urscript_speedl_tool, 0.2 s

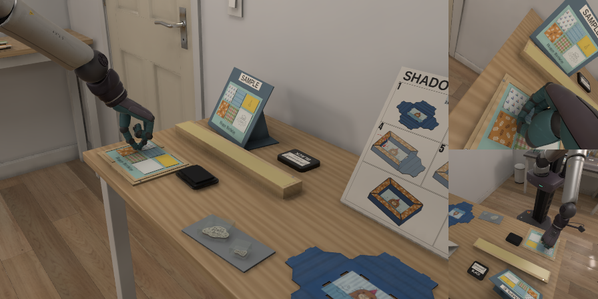R -232 511 1107, -6 98 -16, 87 14 48, 0, tips 16 45 119, 17 55 121, 6 43 70, -10 41 61, -21 39 56. Base. Camera 533, -1 43 90, 100 2 0

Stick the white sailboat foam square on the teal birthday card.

speedl(in_tool([0.040, -0.003, -0.006, 0.00, -0.03, 0.00]), a=5)
rq_move(255)
set_thumb([0.001, -0.009, 0.008])
set_index([0.002, 0.006, -0.002])
set_middle([0.001, 0.003, -0.012])
set_ring([0.000, -0.001, -0.011])
set_little([-0.003, 0.005, -0.007])
set_base([0.000, 0.000, 0.00])
